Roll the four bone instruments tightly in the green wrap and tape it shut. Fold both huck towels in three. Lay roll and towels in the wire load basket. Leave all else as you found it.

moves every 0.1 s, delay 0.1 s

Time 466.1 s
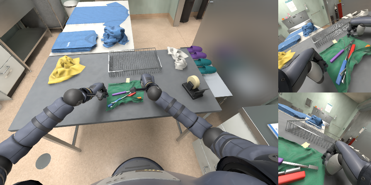C554 R504644378478588541498458591000t521544580i517551625m507543574r490540567l477539560e576618283 L452638347529595512493514401000t521456580i517453624m506456574r490460566l478461560e386603255 E494554

R501503501 L495500474
Ri499504500 L497502475
L501506479
L506509485
L507511493
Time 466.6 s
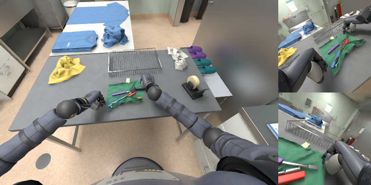C554 R504644379478588541498457590000t521544580i517551625m507543574r490540567l477539560e576618283 L452640335529595512493514401000t521456580i517453624m506456574r490460566l478461560e382601246 E494554

L506510499
L503506501
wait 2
Ri499503500
Ri499503500 L501500502
L502500504
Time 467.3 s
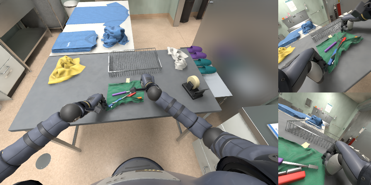C554 R504644379478588541498457590000t521544580i517551625m507543574r490540567l477539560e576618283 L453643335529595511493514401000t521456580i517453624m506456574r490460566l478461560e383603245 E494554

L503501505
L503500505
L504500505
Ri499503500 L504500505
L504500505
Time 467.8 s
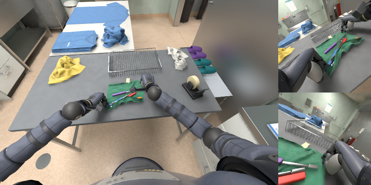C554 R504644379478588541498457590000t521544580i517551625m507543574r490540567l477539560e576618283 L455643337529595511493514401000t521456580i517453624m506456574r490460566l478461560e385604248 E494554

L504500505
L504500505
L504500505i500498501
L503500505
L503500504
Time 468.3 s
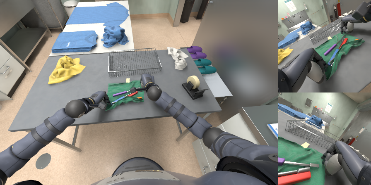C554 R504644379478588541498457590000t521544580i517551625m507543574r490540567l477539560e576618283 L457643339529595511493514401000t521455580i517452624m506456574r490460566l478461560e387606250 E494554

L504500504
L504500505
L504500505i499500500
L504501505i500501500
L503501504
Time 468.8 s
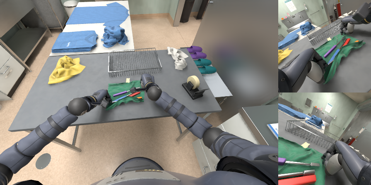C554 R504644379478588541498457590000t521544580i517550625m507543574r490540567l477539560e576618283 L459643342529595511493514401000t521455580i517451625m506456574r490460566l478461560e389607252 E494554

L502500503
hold
L501500500
hold
hold
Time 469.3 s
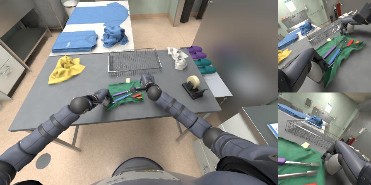C554 R504644379478588541498457590000t521544580i517550625m507543574r490540567l477539560e576618283 L460643343529595511493514401000t521455580i517452625m506456574r490460566l478461560e390607253 E494554

R501495499499501499500 L498493499
R502486496 L495486497
R503477489498499501500i500502500 L494482495501498499500
R505476479495497503500i500499500 L494481493502495498500
R507479471493495505500i500499500 L496482492502492497500
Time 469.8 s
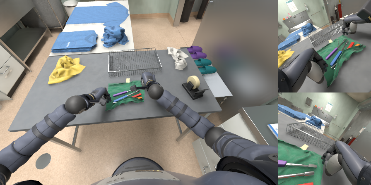C554 R505636373476590537498461592000t521544580i517548625m507543574r490540567l477539560e580617283 L458636340530595514497515401000t521455580i517452625m506456574r490460566l478461560e388605251 E494554

R507482468492495506500e527494493 L497485493502491496500
R507484467492495506500e526493493 L498487493503490495500
R507485467492495506500e525493491 L497487493503490496500
R506486469492495506500 L498487494502491496500
R506487473493495506500 L498489495502492496500
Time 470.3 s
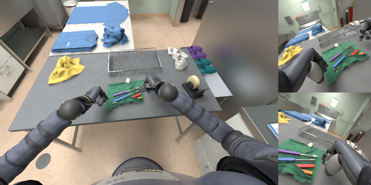C554 R509627355463591521493474596000t521544580i517548625m507543574r490540567l477539560e593614278 L456628337534591524516519403000t521455580i517452625m506456574r490460566l478461560e389608245 E494554

R505490479494496504500 L498492496502494497500e501502495
R503493485496498503500 L499494497501496498500e500500497
R501497492498499502500 L499497498
R500499498 L499499499500499500500
L500500500
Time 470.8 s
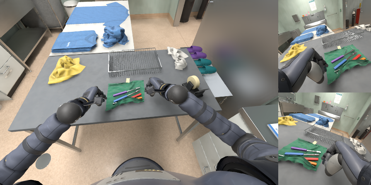C554 R510624348458590514490480597000t521544580i517548625m507543574r490540567l477539560e598612276 L455625336535590528523521405000t521455580i517452625m506456574r490460566l478461560e389609243 E494554

hold
hold
Li500499500
Lt500500508i499491502m500501504r500500501
Lt498509529i499472505m500499520r500502513l500502505
Lt496533542i501455502m498478541r499493537l500500526
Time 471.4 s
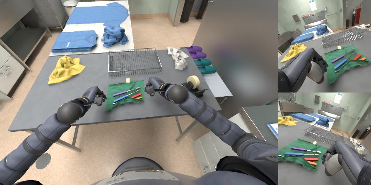C554 R510624348458590514490480597000t521544580i517548625m507543574r490540567l477539560e598612276 L456625336535590528523521405000t521455585i517447626m506457577r490460567l478461560e389609243 E494554

Lt495551534i503457499m498445545r498456553l497475546
Lt497545515i505470495m499447529r498438541l493441539
Lt498528500i503484496m500463509l494440517
Lt499512498m500482500l498458496
Lr500487498l500486495
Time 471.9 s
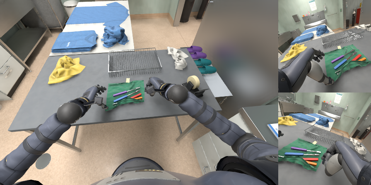C554 R510624348458590514490480597000t521544580i517548625m507543574r490540567l477539560e598612276 L456625336535590528523521405095t515509624i521396624m504401626r488403623l472407607e389609243 E494554

Ll501495497
Ll500497498
Rt500500503i500504501m500500501
Rt499497520i499519504m499502513r500499506l501499501 Ll500499500
Rt496479540i500535504m498514535r499503528l501497516
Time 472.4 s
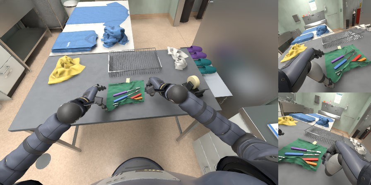C554 R510624348458590514490480597000t521544582i517549625m507543575r490540567l477539560e598612276 L456625336535590528523521405096t515512623i521394624m504394626r488394622l472396602e389609243 E494554

Rt495455540i501546501m497545547r498531551l499513540 Ll500500501
Rt495451524i504541497m499554536r498560547l494546545
Rt498466505i504527495m500546516r499557526l494566525
Rt499482498m500525502r499537505l497549504
Ri501506498m500511499r500517498l499524494 Ll500498499
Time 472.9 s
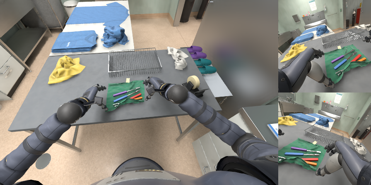C554 R510624348458590514490480597091t516494625i520601626m504599626r488595623l472590608e598612276 L456625336535590528523521405096t515512623i521394624m504394626r488394622l472397603e389609243 E494554

Rl500508496
Rm500502500r500504499
Rt500499500
hold
hold
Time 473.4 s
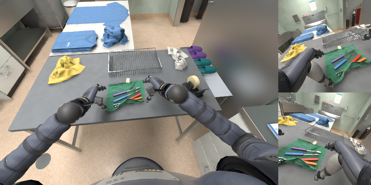C554 R510624348458590514490480597096t515488623i521603625m504606625r488607622l472604603e598612276 L456625336535590528523521405096t515512623i521394624m504394626r488394622l472395602e389609243 E494554

hold
hold
hold
hold
hold
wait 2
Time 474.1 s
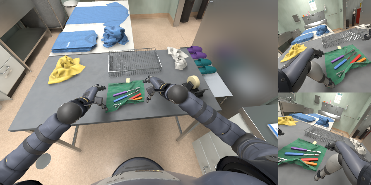C554 R510624348458590514490480597096t515488623i521603625m504606625r488607622l472604603e598612276 L456625336535590528523521405096t515512623i521394624m504394626r488394622l472395602e389609243 E494554

hold
hold
hold
hold
hold
hold
